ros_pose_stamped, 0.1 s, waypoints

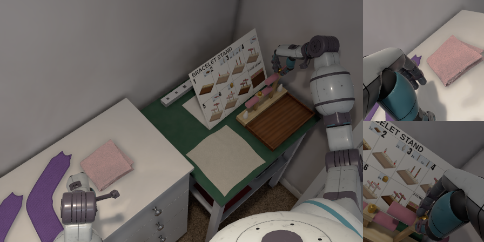R 692 -697 232, 4 1 -100, 98 18 4, 8, tips 22 42 153, 31 68 154, 5 72 154. L 560 242 265, 0 0 -100, -100 0 0, 60, tips 21 -18 153, 30 -98 154, 6 -98 154. Base. Camera 42 192 1364, 47 -28 -83, -51 -86 0
right_pose: {position: {x: 0.6922, y: -0.6974, z: 0.2316}, orientation: {x: 0.641, y: 0.767, z: 0.016, w: 0.014}}
right_gripper: {position: 0.0076}
right_thumb: {thumb_x: 0.0223, thumb_y: 0.0418, thumb_z: 0.1534}
right_index: {index_x: 0.0308, index_y: 0.0682, index_z: 0.1539}
right_middle: {middle_x: 0.0054, middle_y: 0.0716, middle_z: 0.1538}
left_pose: {position: {x: 0.5596, y: 0.2419, z: 0.2651}, orientation: {x: 0.707, y: -0.707, z: -0.001, w: 0.003}}
left_gripper: {position: 0.0600}
left_thumb: {thumb_x: 0.0211, thumb_y: -0.0176, thumb_z: 0.1530}
left_index: {index_x: 0.0297, index_y: -0.0979, index_z: 0.1544}
left_middle: {middle_x: 0.0060, middle_y: -0.0982, middle_z: 0.1542}
base: {forward: 0.0000, left: 0.0000, turn_left: 0.000}

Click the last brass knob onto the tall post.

right_pose: {position: {x: 0.6925, y: -0.6980, z: 0.2248}, orientation: {x: 0.641, y: 0.768, z: 0.008, w: 0.016}}
right_gripper: {position: 0.0108}
right_thumb: {thumb_x: 0.0223, thumb_y: 0.0398, thumb_z: 0.1524}
right_index: {index_x: 0.0308, index_y: 0.0727, index_z: 0.1539}
right_middle: {middle_x: 0.0055, middle_y: 0.0753, middle_z: 0.1539}
left_pose: {position: {x: 0.5611, y: 0.2412, z: 0.2643}, orientation: {x: 0.707, y: -0.707, z: 0.000, w: 0.000}}
left_gripper: {position: 0.0601}
left_thumb: {thumb_x: 0.0209, thumb_y: -0.0176, thumb_z: 0.1529}
left_index: {index_x: 0.0297, index_y: -0.0980, index_z: 0.1544}
left_middle: {middle_x: 0.0060, middle_y: -0.0981, middle_z: 0.1540}
base: {forward: -0.0006, left: -0.0004, turn_left: 0.000}
